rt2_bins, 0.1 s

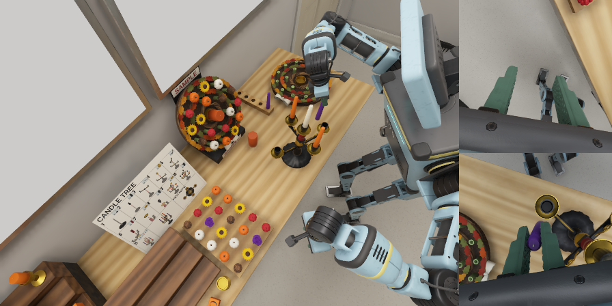R 373 -152 320, -34 6 -94, 17 99 0, 14. L 519 361 270, 0 0 -100, 10 -99 0, 44. Base. Camera 698 472 1113, 8 -46 -88, -99 3 -11

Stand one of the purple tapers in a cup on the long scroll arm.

0 126 130 128 128 128 128 255 128 128 128 128 128 128 152 128 128 128
